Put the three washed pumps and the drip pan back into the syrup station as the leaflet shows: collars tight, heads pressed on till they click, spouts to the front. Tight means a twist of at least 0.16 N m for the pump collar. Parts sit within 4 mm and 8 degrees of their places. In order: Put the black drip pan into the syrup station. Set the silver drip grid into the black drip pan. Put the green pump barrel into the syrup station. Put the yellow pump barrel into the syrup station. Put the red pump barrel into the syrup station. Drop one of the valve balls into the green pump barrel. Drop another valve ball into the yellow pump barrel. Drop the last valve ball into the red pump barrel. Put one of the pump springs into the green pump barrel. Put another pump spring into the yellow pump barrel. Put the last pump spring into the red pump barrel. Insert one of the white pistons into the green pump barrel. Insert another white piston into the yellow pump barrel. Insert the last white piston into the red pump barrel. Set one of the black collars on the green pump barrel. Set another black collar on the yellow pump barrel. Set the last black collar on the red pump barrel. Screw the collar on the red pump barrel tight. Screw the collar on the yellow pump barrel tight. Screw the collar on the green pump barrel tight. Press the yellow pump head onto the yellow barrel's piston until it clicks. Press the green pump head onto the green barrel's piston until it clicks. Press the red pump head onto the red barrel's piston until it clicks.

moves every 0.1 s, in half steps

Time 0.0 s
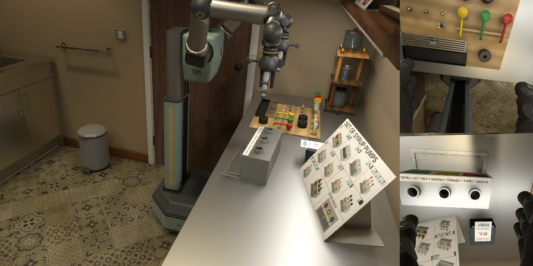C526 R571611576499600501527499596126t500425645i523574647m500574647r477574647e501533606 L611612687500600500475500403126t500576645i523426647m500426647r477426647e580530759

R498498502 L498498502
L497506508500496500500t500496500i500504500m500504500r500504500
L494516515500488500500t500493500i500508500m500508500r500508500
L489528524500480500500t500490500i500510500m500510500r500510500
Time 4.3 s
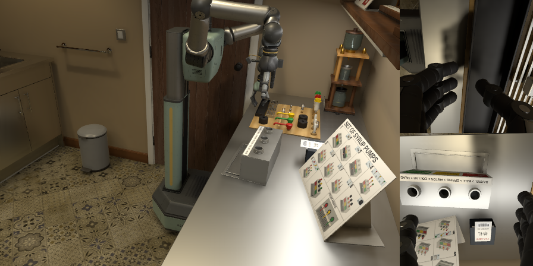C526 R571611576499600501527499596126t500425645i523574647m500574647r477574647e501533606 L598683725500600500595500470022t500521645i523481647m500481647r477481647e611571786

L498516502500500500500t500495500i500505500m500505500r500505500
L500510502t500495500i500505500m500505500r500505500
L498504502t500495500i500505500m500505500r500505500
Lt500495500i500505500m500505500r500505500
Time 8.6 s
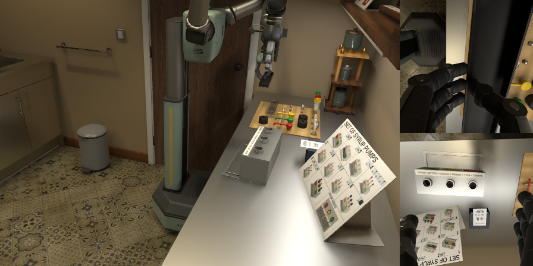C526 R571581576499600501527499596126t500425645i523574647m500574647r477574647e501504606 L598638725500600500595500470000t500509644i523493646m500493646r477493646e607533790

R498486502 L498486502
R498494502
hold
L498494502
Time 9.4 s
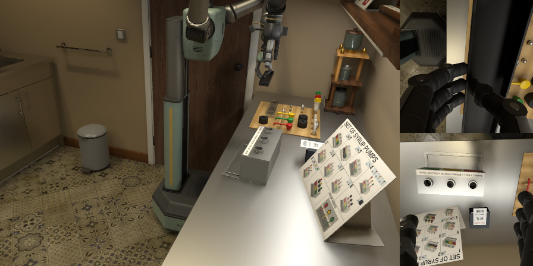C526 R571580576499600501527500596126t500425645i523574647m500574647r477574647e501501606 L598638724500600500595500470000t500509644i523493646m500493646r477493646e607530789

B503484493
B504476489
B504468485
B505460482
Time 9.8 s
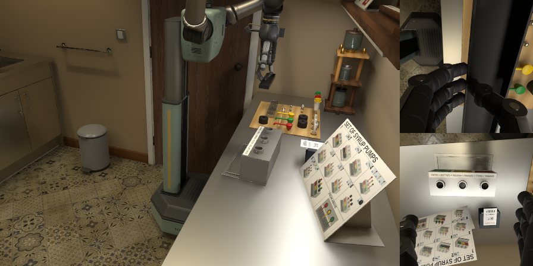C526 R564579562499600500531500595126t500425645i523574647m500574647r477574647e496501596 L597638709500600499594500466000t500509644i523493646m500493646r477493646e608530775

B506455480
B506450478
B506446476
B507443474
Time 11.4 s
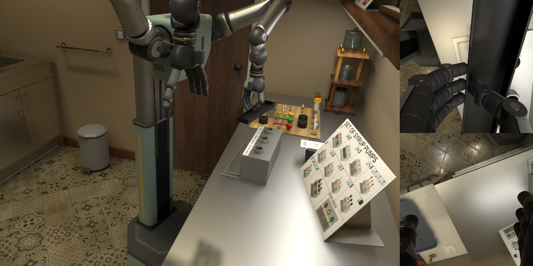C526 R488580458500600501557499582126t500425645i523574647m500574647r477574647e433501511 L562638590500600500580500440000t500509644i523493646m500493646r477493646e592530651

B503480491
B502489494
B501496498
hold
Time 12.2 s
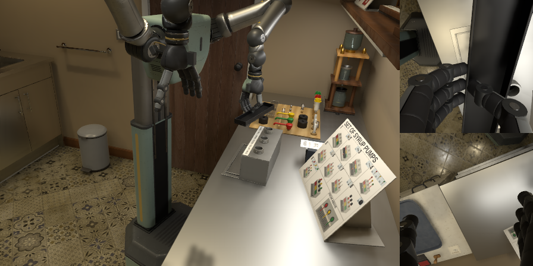C526 R484580455500600501558499582126t500425645i523574647m500574647r477574647e429501506 L560638585500600500580500439000t500509644i523493646m500493646r477493646e590530643

hold
hold
hold
hold
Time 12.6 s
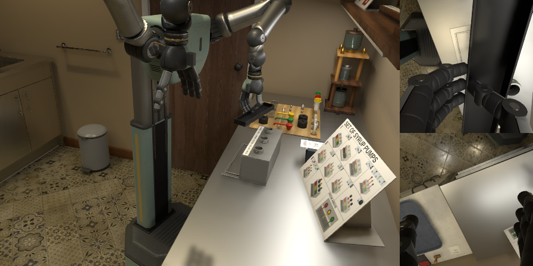C526 R484580455500600501558499582126t500425645i523574647m500574647r477574647e429501506 L560638585500600500580500439000t500509644i523493646m500493646r477493646e590530643

L492484501500498500500
L481472496500496500500
L462476489500494500500
L445490483500494500500
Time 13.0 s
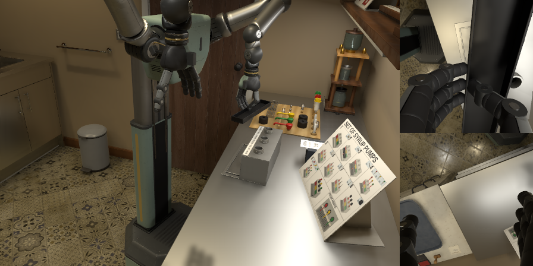C526 R484580455500600501558499582126t500425645i523574647m500574647r477574647e429501506 L555634583500600500582500442000t500509644i523493646m500493646r477493646e589528641

L432508477500492500500
L428524475500490500500
L438546476500490500500e481528422
L453566478500490500500e484542425
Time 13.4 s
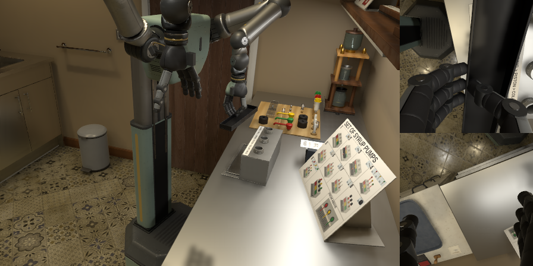C526 R484580454500600501558499582126t500425645i523574647m500574647r477574647e429501506 L541641577500600500585500448000t500509644i523493646m500493646r477493646e585531626

L471582482498490500500e492560439
L486592486498488500500e500568452
L499596490498488500500
L507594491500490500500
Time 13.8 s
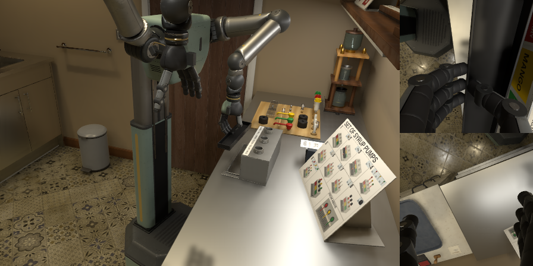C526 R484580455500600501558499582126t500425645i523574647m500574647r477574647e429501506 L538662573500600500589500455000t500509644i523493646m500493646r477493646e584546614

L511586492500490500500
L514576496498490500500
L510556499498494500500
R499498504 L508538501498496498500
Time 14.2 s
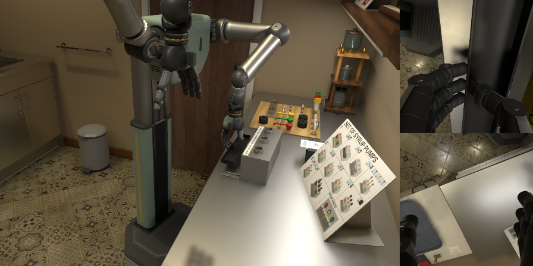C526 R484580454500600501558499582126t500425645i523574647m500574647r477574647e429501506 L541677572499600500592501461000t500509644i523493646m500493646r477493646e585559611

L504518501
hold
L498498502500500500500
hold
L500498502
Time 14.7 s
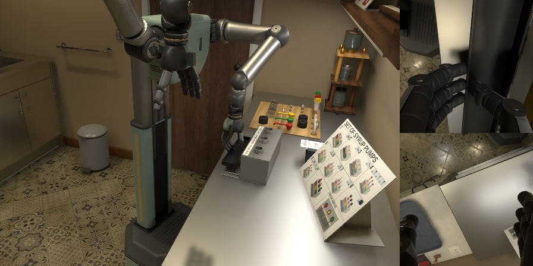C526 R484580454500600501558499582126t500425645i523574647m500574647r477574647e429501506 L541679572500600500592500461000t500509644i523493646m500493646r477493646e584561611

L508500499
L516502496502500500500
L524504495504498497500e493496491
L527506492504498497500
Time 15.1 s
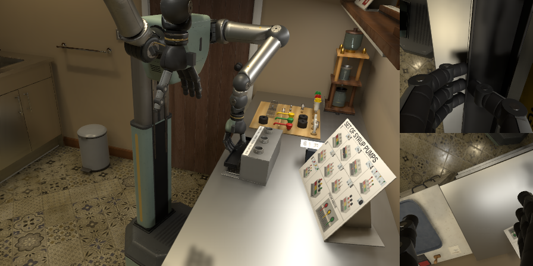C526 R484580455500600501558499582126t500425645i523574647m500574647r477574647e429501506 L545680571501600502592500462000t500509644i523493646m500493646r477493646e584561610

L525504491504500497500
L522504495
L512504498
L504506501500498500500
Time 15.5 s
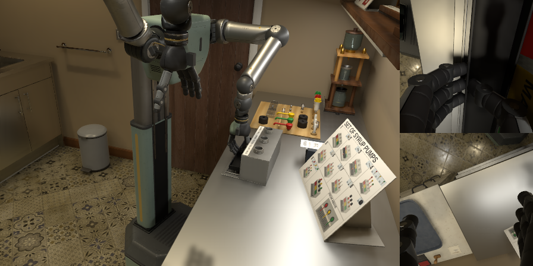C526 R484580454500600501558499582126t500425645i523574647m500574647r477574647e429501506 L549681569501600504592500462000t500509644i523493646m500493646r477493646e584561610

L504508501
L502510500
L499506494
L495502491
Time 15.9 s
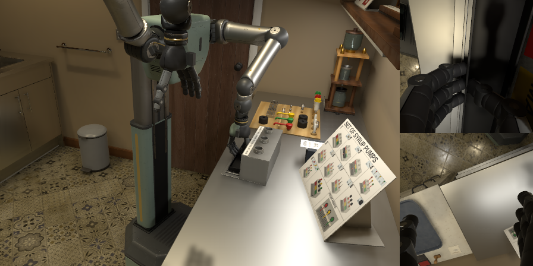C526 R484580455500600501558499582126t500425645i523574647m500574647r477574647e429501506 L549683568501600504593500462000t500508644i523493646m500493646r477493646e583563609

L494500489
L497500492498500500500
L500502498496500501500
L500504502494500501500
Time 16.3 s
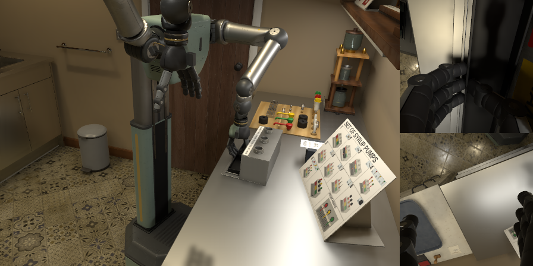C526 R484580454500600501558499582126t500425645i523574647m500574647r477574647e429501506 L548684567501600503593500462000t500508644i523493646m500493646r477493646e583564608

L502506502494500501500
L502506502496500501500
L502504502496500501500
hold
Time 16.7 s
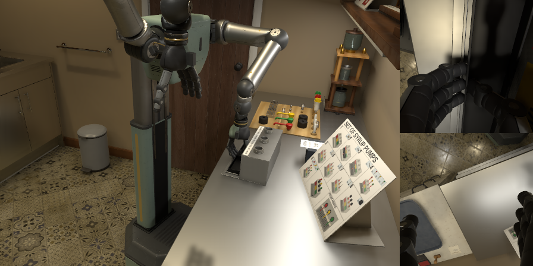C526 R484580454500600501558499582126t500425645i523574647m500574647r477574647e429501506 L548685567500600500593500462000t500508644i523493646m500493646r477493646e584565610

hold
L502498502500500500500
hold
Lt500485493i500510496m500510496r500511495
hold
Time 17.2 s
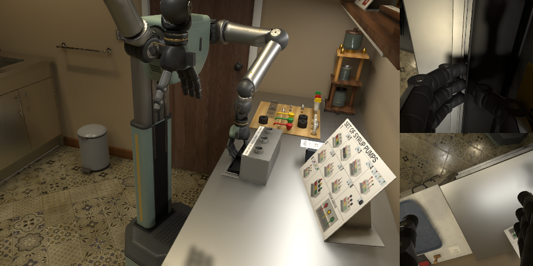C526 R484580454500600501558499582126t500425645i523574647m500574647r477574647e429501506 L548685567500600500593500462000t500508644i523493646m500493646r477493646e584565610

L500498502
L499500504
L497500504
L497500504t500488494i500507497m500507497r500508496
L497498504t500496498i500502499m500502499r500502499
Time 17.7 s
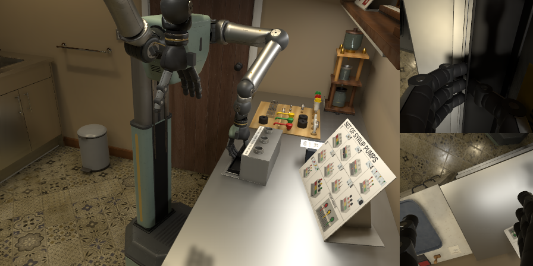C526 R484580454500600501558499582126t500425645i523574647m500574647r477574647e429501506 L548685567500600500593500462000t500509644i523493646m500493646r477493646e584565610

L497496504t500500499i500499500m500499500r500499500
Lt500500499r500499500
L500496502t500500499i500499500m500499500r500499500
L500496502t500501500i500499500m500499500r500499500
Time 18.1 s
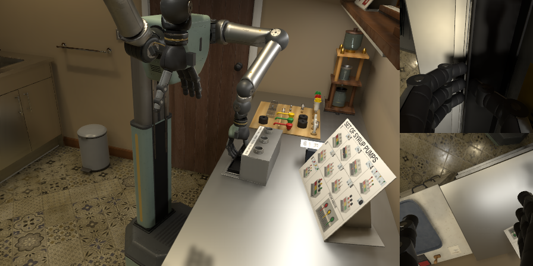C526 R484580454500600501558499582126t500425645i523574647m500574647r477574647e429501506 L548685567500600500593500462001t500511644i523492646m500492646r477492646e584565610

L500496502t500502500i500497500m500497500r500497500
Lt500505500i500495500m500495500r500495500
Lm500495500r500495500
L499498504
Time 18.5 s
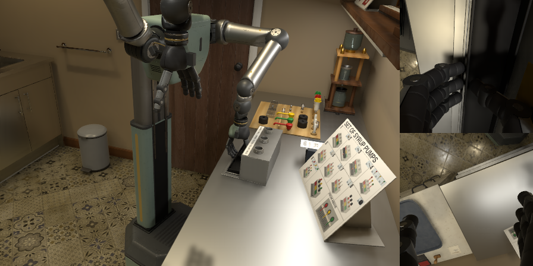C526 R484580454500600501558499582126t500425645i523574647m500574647r477574647e429501506 L548685567500600500593500462009t500514644i523488646m500488646r477488646e584564610

Li500498500
L500496502t500502501
L500480502
L500460502
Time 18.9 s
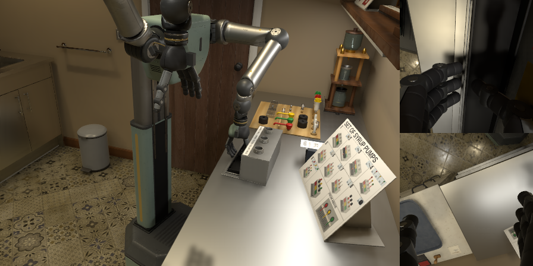C526 R484580454500600501558499582126t500425645i523574647m500574647r477574647e429501506 L547683567500600500593500462012t500516645i523486646m500486646r477486646e584563611

L500438502e503452510
L501424504e502442512
L500414502e502438518
L500414502e501442520
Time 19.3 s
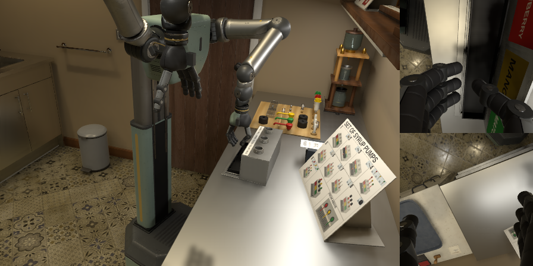C526 R484580454500600501558499582126t500425645i523574647m500574647r477574647e429501506 L548667567500600500593500462013t500516645i523486646m500486646r477486646e585552614

L501426504e498450516
L501446504
L500470502
L498490502
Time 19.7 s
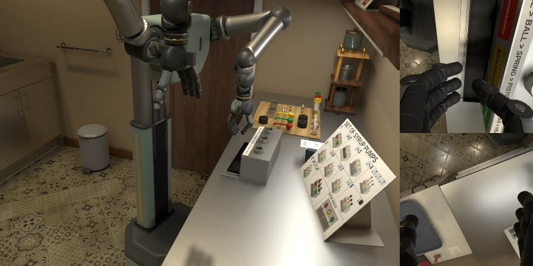C526 R484580455500600501558499582126t500425645i523574647m500574647r477574647e429501506 L548655567500600500593500462013t500516645i523486646m500486646r477486646e585543617

hold
hold
Li500499500m500499500r500499500
Lt500508503i500488503m500491503r500488503
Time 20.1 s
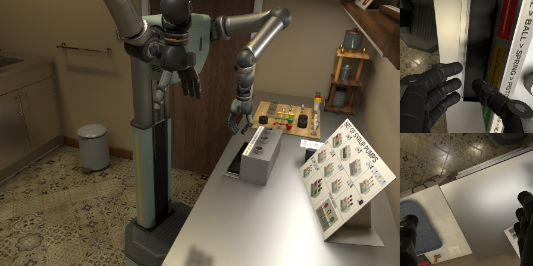C526 R484580454500600501558499582126t500425645i523574647m500574647r477574647e429501506 L548655567500600500593500462014t500517645i523485647m500485647r477485647e585543617

Lt500527506i500460505m500472505r500460505
Lt500544504i500434495m500453503r500434495
Lt500550497i500429482m500451497r500429482
Lt500537495i500450479m500465495r500450480
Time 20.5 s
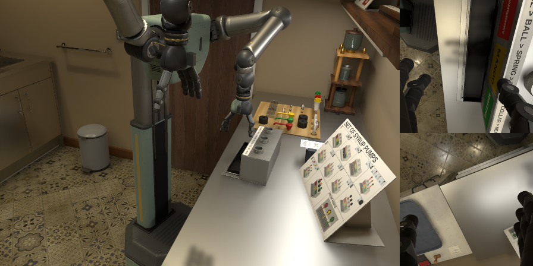C526 R484580454500600501558499582126t500425645i523574647m500574647r477574647e428501506 L548655567500600500593500462104t500559650i523415642m500437650r477416642e585543617

Lt500523494r500474485
Li500489491r500489491
Li500494495
L501496504t500501499m500501499
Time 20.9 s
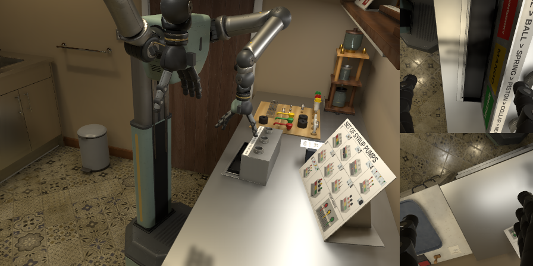C526 R484580454500600501558499582126t500425645i523574647m500574647r477574647e428501506 L548655567500600500593500462126t500574646i523398629m500426647r477401632e585543617

L503478508500496500500t500497499m500505499
L506460515498490500500t500493499m500508499
L515450536498484500500t500491500m500510500
L526450561498480500500t500490500m500510500
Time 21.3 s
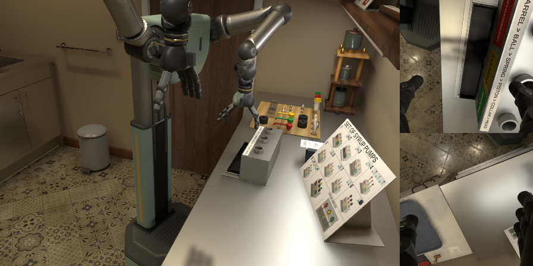C526 R484580454500600501558499582126t500425645i523574647m500574647r477574647e428501506 L550647572500600499596500471112t500566645i523397629m500436647r477402633e587539623

L535462582498476500500t500491500m500510500
L541480595498474502500t500493500m500511500e528486605
L546494599498474502500t500494500m500511500
L546500599496474501500t500494500m500512500
